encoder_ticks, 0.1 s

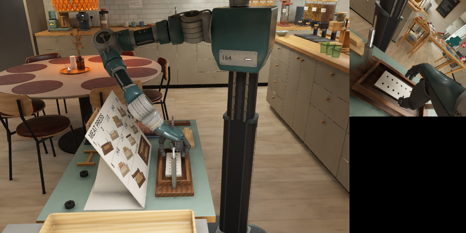R joints 69 67 -113 118 105 -46 -84, 275 -162 72, -3 0 -100, -45 89 1, 58, tips 16 10 125, 24 83 126, 6 83 126, -10 41 65, -21 39 59. Torso joints 810. Base. Camera 1139 267 622, -83 -40 -38, -43 90 -2
2833,2814,765,3393,3238,1526,1095,58,16,10,125,24,83,126,6,83,126,-10,41,65,-21,39,59,810,0,0,2048

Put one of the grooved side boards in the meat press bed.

2860,2840,782,3430,3241,1493,1121,58,15,10,125,24,83,126,6,83,126,-10,41,65,-21,39,59,811,0,0,2048
